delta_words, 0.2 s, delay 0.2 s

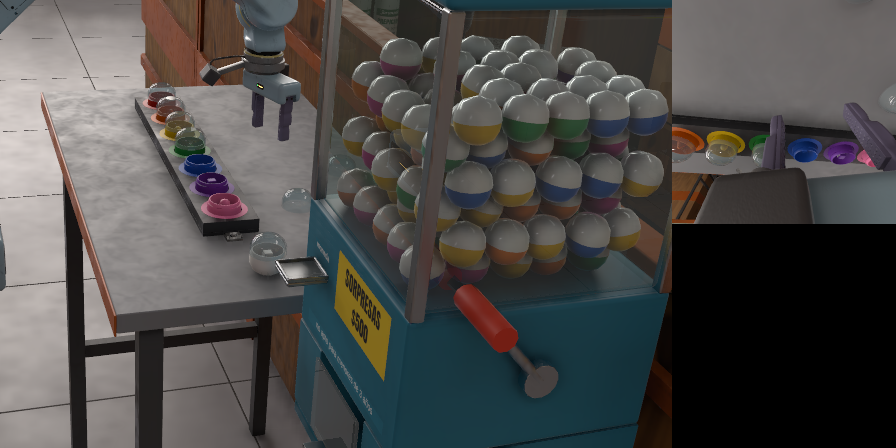R -76 626 1676, -1 100 -1, 64 0 -77, 59. Base. Camera 703, 3 43 90, 100 -8 0

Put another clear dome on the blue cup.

R right 100 down 14 away 13 tipaway 0 open 1 B500500500
